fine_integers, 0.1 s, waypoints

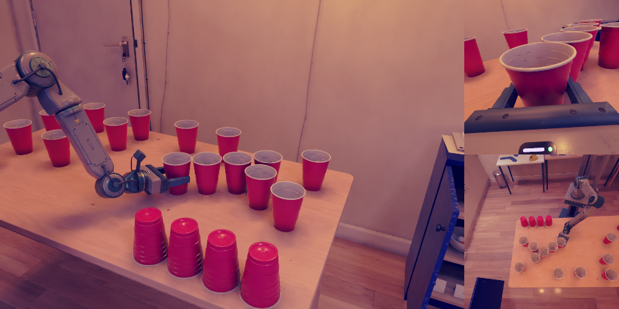R 713 5 59, 99 -8 -14, -8 -100 0, 75. Base. Camera 133 -866 620, 62 66 -43, 74 -67 3
71291,490,5862,23302,-1011,20269,7473,0,0,0

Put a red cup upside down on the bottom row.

70513,-151,7941,23310,-1166,20265,7216,98,-2,-4
